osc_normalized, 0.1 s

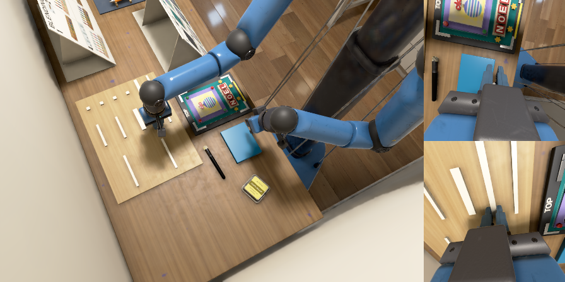R 582 -160 20, 0 -6 -100, -100 -2 0, 12. L 297 -4 81, 0 -47 -88, -100 -1 0, 12. Base. Camera 686 328 1022, -23 -32 -92, -89 45 6

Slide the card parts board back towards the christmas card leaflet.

[0.003, -0.070, 0.000, 0.000, 0.000, 0.000, 0.87, 0.000, 0.000, 0.000, 0.000, 0.000, 0.000, 0.75, 0.000, 0.000, 0.000]
